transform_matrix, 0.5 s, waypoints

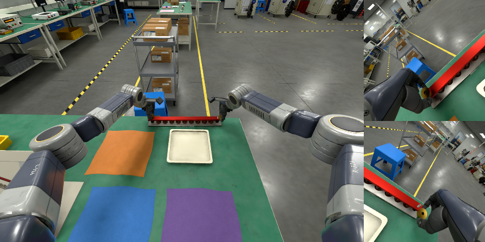R 724 -204 72, 0 0 -100, 100 -2 0, 13, tips 15 28 125, 15 67 126, 7 45 62, -10 43 56, -22 42 51. L 750 162 56, 0 0 -100, -99 17 0, 13, tips 16 -27 124, 15 -66 125, 7 -45 69, -10 -42 62, -22 -41 56. Base. Head 0 43. Camera 118 0 610, 73 0 -68, 0 -100 0
right matrix: 0.024 1.000 -0.005 0.724 1.000 -0.024 0.004 -0.204 0.004 -0.005 -1.000 0.072; gripper: 0.013; thumb: 0.015 0.028 0.125; index: 0.015 0.067 0.126; middle: 0.007 0.045 0.062; ring: -0.010 0.043 0.056; little: -0.022 0.042 0.051
left matrix: -0.172 -0.985 -0.005 0.750 -0.985 0.172 0.002 0.162 -0.001 0.005 -1.000 0.056; gripper: 0.013; thumb: 0.016 -0.027 0.124; index: 0.015 -0.066 0.125; middle: 0.007 -0.045 0.069; ring: -0.010 -0.042 0.062; little: -0.022 -0.041 0.056
base: 0.000 0.000 0.000
head: 0.000 0.749

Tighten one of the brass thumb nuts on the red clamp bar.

right matrix: 0.015 1.000 -0.003 0.724 1.000 -0.015 0.003 -0.204 0.003 -0.003 -1.000 0.072; gripper: 0.000; thumb: 0.016 0.037 0.123; index: 0.016 0.057 0.124; middle: 0.007 0.045 0.063; ring: -0.010 0.043 0.055; little: -0.021 0.041 0.052
left matrix: -0.167 -0.986 -0.005 0.750 -0.986 0.167 0.002 0.161 -0.001 0.005 -1.000 0.057; gripper: 0.000; thumb: 0.013 -0.038 0.122; index: 0.017 -0.055 0.123; middle: 0.007 -0.045 0.068; little: -0.021 -0.041 0.055
head: 0.002 0.750
